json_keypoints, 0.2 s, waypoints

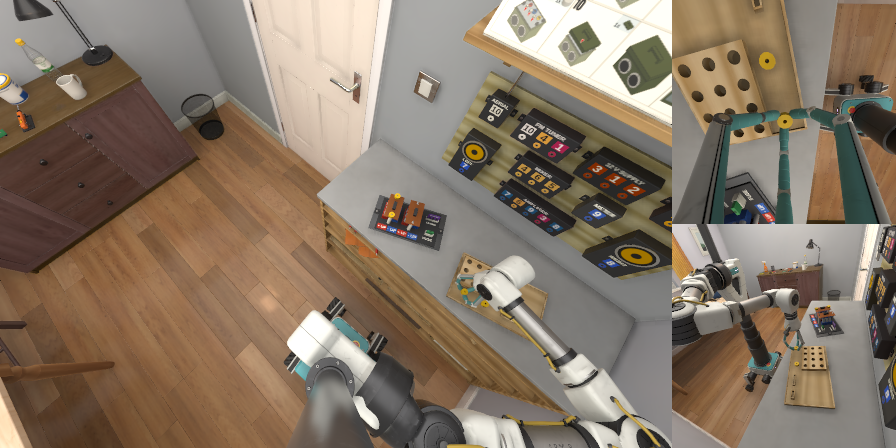R 476 -229 46, 0 0 -100, -83 56 0, 18, tips 0 -13 198, 13 8 199, -14 9 199. Base. Camera 49 29 1045, 31 26 -91, 63 -77 -1
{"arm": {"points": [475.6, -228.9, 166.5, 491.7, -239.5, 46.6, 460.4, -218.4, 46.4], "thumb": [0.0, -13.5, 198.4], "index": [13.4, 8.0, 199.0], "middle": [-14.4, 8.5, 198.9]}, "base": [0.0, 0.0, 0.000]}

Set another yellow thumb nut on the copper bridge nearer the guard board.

{"arm": {"points": [478.5, -219.5, 219.4, 488.6, -225.1, 99.5, 469.0, -213.6, 99.4], "thumb": [0.0, -4.6, 195.3], "index": [0.2, 0.7, 194.4], "middle": [-1.0, 0.7, 194.1]}, "base": [0.0, -0.1, 0.000]}
